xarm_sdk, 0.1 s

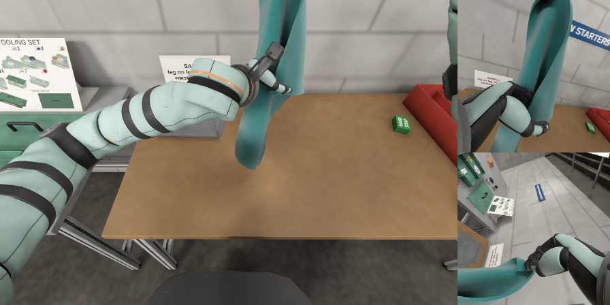R 522 -83 1441, 57 1 -82, 47 82 33, 0, tips 11 39 103, 17 37 103, 3 45 106. L 468 -108 1232, 25 -85 -47, -96 -28 0, 36, tips 13 -15 104, 18 -64 105, 3 -64 106. Base. Head 0 49. Camera 92 -1 1467, 63 0 -78, 0 -100 0
right.set_servo_cartesian([522.3, -82.6, 1441.0, 158.2, 27.8, 139.9])
right.set_gripper_position(0)
right.move_thumb(11.5, 38.5, 103.3)
right.move_index(17.4, 37.1, 102.9)
right.move_middle(3.3, 45.3, 105.7)
left.set_servo_cartesian([467.9, -107.8, 1231.6, -179.9, -61.8, -73.8])
left.set_gripper_position(384)
left.move_thumb(12.8, -14.9, 104.1)
left.move_index(17.8, -63.6, 105.0)
left.move_middle(3.3, -64.2, 105.7)
base.move(0.0, 0.0, 0.0)
head.move(0.1, 48.6)

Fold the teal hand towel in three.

right.set_servo_cartesian([522.0, -82.2, 1440.8, 158.2, 27.9, 140.0])
right.move_thumb(19.4, 72.6, 79.3)
right.move_index(15.4, 18.6, 90.6)
right.move_middle(4.5, 30.3, 97.3)
left.set_servo_cartesian([468.3, -109.4, 1230.1, -179.8, -61.8, -73.8])
left.set_gripper_position(386)
left.move_thumb(12.9, -14.8, 104.1)
left.move_index(17.8, -63.7, 105.0)
left.move_middle(4.1, -64.4, 105.2)
base.move(0.0, 0.2, 0.0)
head.move(0.2, 48.5)
